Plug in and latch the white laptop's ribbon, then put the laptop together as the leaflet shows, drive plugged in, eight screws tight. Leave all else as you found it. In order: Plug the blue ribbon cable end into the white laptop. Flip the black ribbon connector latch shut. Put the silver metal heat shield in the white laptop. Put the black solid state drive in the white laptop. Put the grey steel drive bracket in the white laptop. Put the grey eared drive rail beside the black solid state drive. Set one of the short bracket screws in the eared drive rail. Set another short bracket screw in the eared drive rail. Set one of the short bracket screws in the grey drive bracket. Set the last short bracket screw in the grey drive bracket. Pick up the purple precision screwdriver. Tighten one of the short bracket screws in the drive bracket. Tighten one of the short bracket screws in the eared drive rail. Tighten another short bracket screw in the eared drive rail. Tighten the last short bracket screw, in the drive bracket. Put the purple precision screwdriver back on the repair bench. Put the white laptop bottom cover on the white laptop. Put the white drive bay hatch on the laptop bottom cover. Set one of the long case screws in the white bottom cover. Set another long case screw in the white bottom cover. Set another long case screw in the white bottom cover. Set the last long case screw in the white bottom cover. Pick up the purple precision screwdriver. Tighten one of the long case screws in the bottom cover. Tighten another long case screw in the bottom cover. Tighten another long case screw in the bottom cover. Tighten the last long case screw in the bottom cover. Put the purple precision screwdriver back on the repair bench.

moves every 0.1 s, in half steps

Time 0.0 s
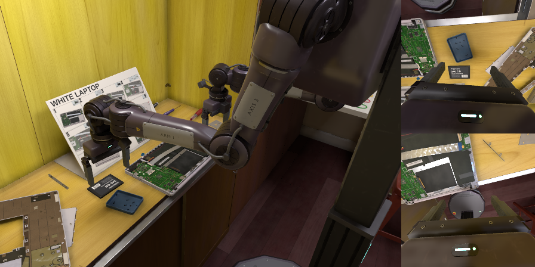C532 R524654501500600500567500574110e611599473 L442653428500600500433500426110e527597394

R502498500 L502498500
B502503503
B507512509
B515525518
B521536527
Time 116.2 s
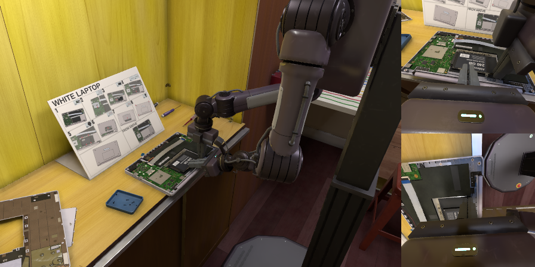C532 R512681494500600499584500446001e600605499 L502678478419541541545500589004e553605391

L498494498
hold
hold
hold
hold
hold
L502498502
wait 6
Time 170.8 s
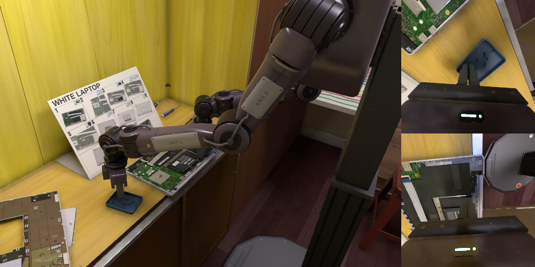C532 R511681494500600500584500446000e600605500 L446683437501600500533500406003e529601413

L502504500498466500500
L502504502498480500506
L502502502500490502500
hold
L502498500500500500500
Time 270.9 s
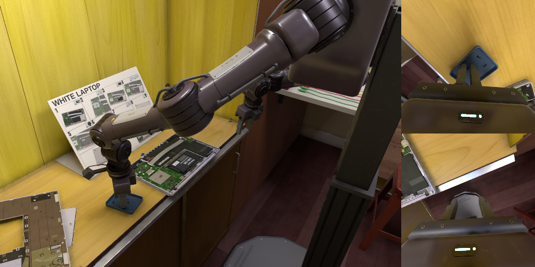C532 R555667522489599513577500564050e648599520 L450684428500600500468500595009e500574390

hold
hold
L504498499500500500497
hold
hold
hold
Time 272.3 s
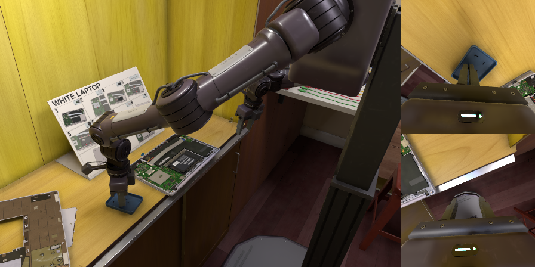C532 R555667522489598513577500564050e649599520 L449682428500600500489500599003e499572389

L492498502500552500500
L494504499498544500500
L498506500498530500500
L502506500500516500506
L502504500
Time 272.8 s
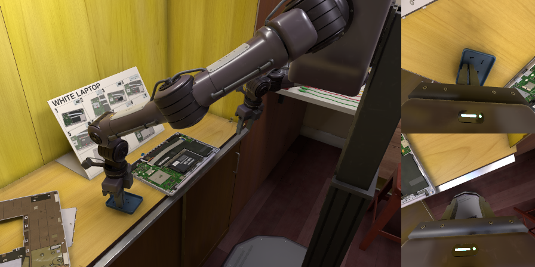C532 R555667522489599513577500564050e649599520 L448684428500600500518500598003e497572393

L502500500500502500500
hold
L502496500
L502490500
L502482500
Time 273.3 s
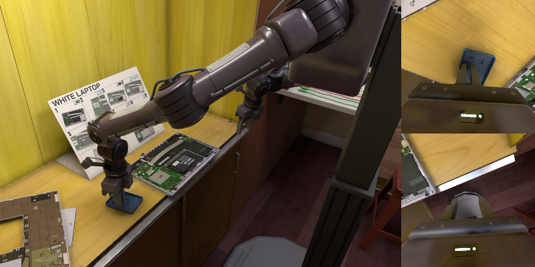C532 R555667522489599513577500564050e649599520 L447683428500600500519500598009e497571393

L502482500
L504486501
L504492501
hold
hold
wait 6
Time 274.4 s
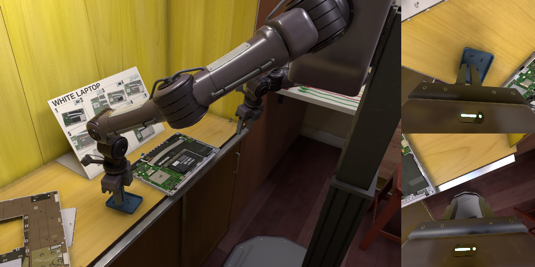C532 R555667522489599513577500564050e649599520 L448681428500600500519500598009e497570391

L502490502500488502503
L504484501500472502503
L508486500500450500503
L513492501500428500503
L512494499500414500497
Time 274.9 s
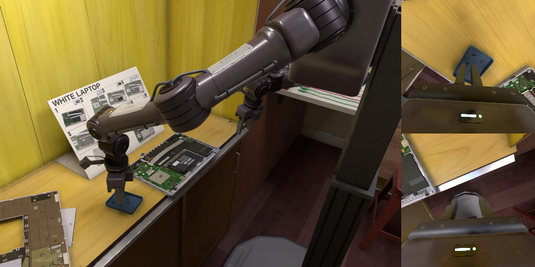C532 R555667522489599513577500564050e649599520 L449679429500600500483500599012e498571388

L513496501500408500497
L513496501500406500500
L513498503500406500500
L511498502500406500500
L513498501500406500500
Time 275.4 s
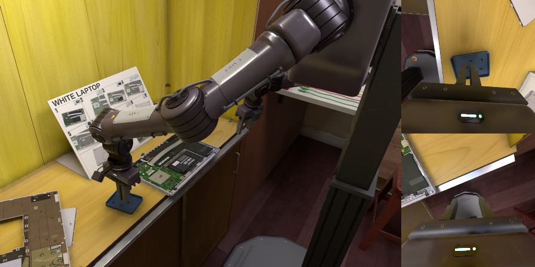C532 R555667522489599513577500564050e648599520 L451678429500600500413500549008e502575386

L513500501500408500500
L513502501500412500500
L511502502500424500500
L509504502500440500500
L506508501500462500500
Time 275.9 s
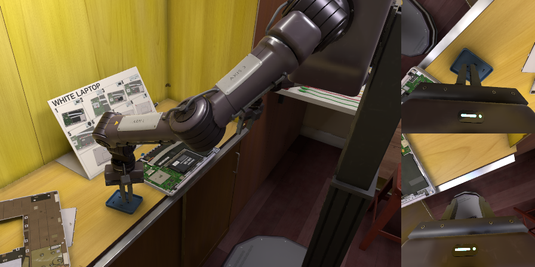C532 R555667522489599513577500564050e648599520 L454679429500600500403500476008e506580385

L504508501500478500500
L504504501
hold
L502498500
hold
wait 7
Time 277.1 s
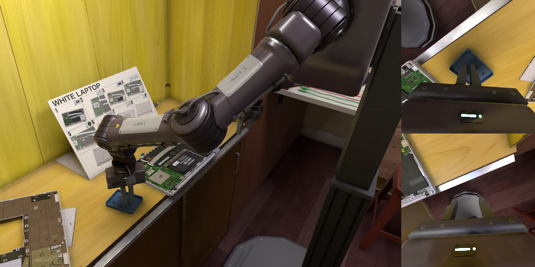C532 R555667522489599513577500564050e648599520 L454681429500600500406500467008e507581386

L502504500
L502510500
L502514500
L502512502
L502506502
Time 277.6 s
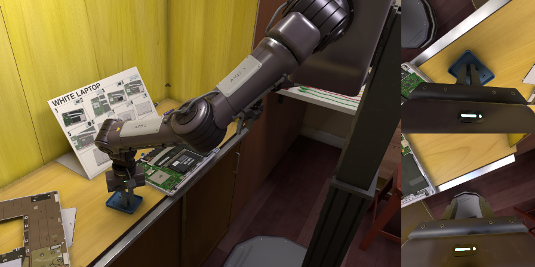C532 R555667522489599513577500564050e648599520 L454684429500600500406500467008e507581387

hold
hold
L504498499500500500497
hold
hold
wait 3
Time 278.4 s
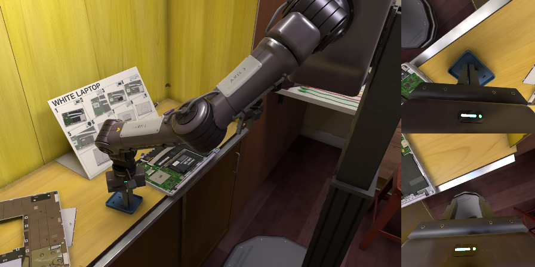C532 R555667522489599513577500564050e648599520 L454684429500600500406500467003e507582387

hold
hold
L502484500500502502496
L502470502501508504500
L502474500505532513500
L502482500509558523500
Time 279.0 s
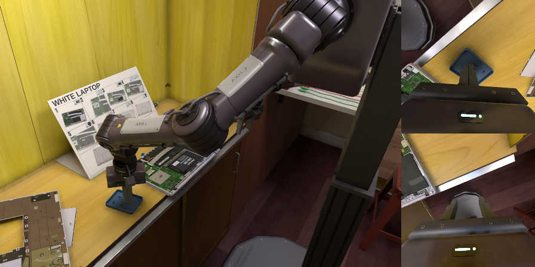C532 R555667522489599513577500564050e648599520 L454680430496600502403496478000e508580382

L504488499509578531500
L502490502506588538500e514460430
L505492503503590542500
L505494503497588546500
L505494503490586551500
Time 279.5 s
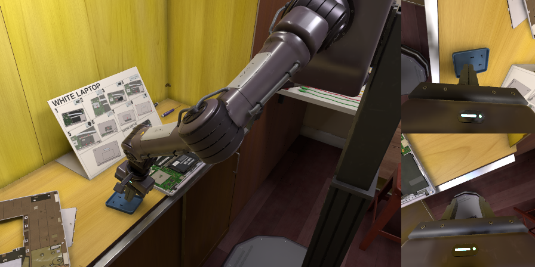C532 R555667522489599513577500564050e648599520 L454678430472594518417467545000e512570364

L502496502487584554500
L502496502481580557500
L502496500476576560500
L502498502473572563500
L500500502469568566500
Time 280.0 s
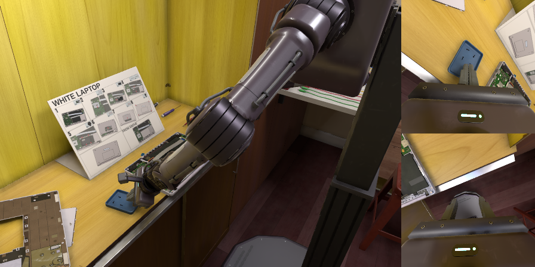C532 R555667522489599513577500564050e648599520 L455678430444575536503458591000e515568359

L501500504467560564500
L500500502468550560500
L500502502474538549500
L502506502481526537500
L502512502490512521500
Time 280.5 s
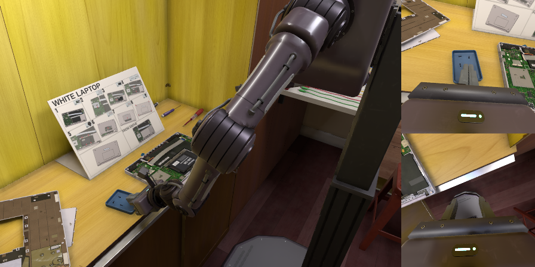C532 R555667522489599513577500564050e648599520 L455679430430554546554497584000e517576363

L502518502495502507510
L500510500498500500509
L502502500500500500500
hold
hold
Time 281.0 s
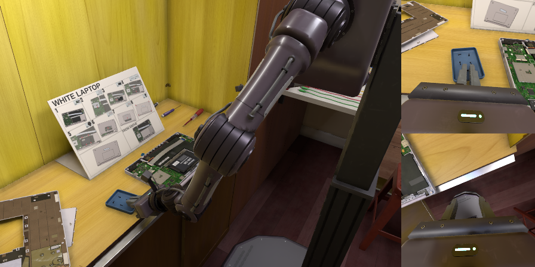C532 R555667522489599513577500564050e648599520 L455681430429553546555500584009e518578365

hold
L502496500
L502488500
L502478502
L500474502
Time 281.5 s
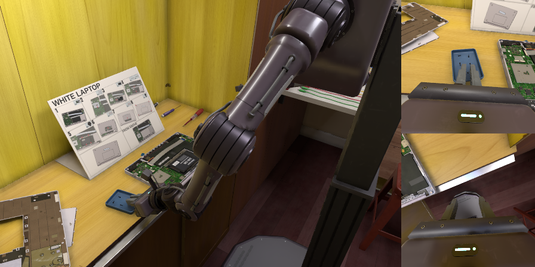C532 R555667522489599513577500564050e648599520 L455679430429553546555500584009e517577364

L500478500
L502486500
hold
hold
hold
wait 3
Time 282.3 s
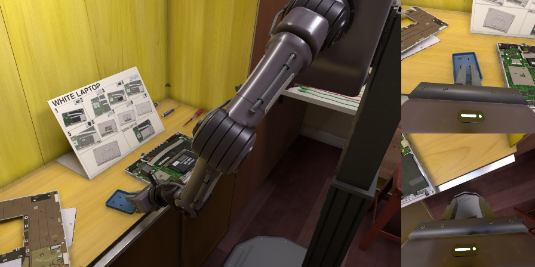C532 R555667522489599513577500564050e648599520 L455676430429553546555500584009e517574363

L495498505499500496500
L491500508496498491500
L493502508492496481500
L500504502490496473500
L504504499487494468500
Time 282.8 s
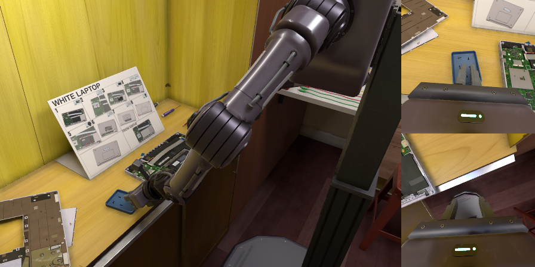C532 R555667522489599513577500564050e648599520 L453678431438567541552496585009e514571362

L506504499486492464500
L506502499486492464500
L507504494484492463500
L509504496482492463500
L507504496482492465500
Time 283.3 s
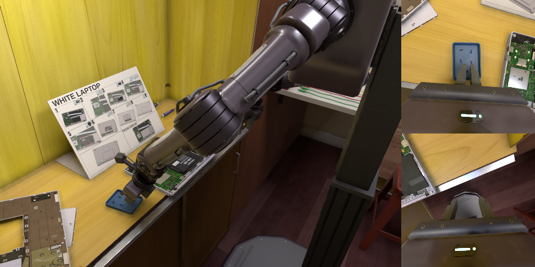C532 R555667522489598513577500564050e648599520 L454679430461589525543493590009e509565363

L510504498482492465500e473504536
L509502496480490465500e469506546
L509500496480490465500
L509502496481490467500
L510500498484492471500
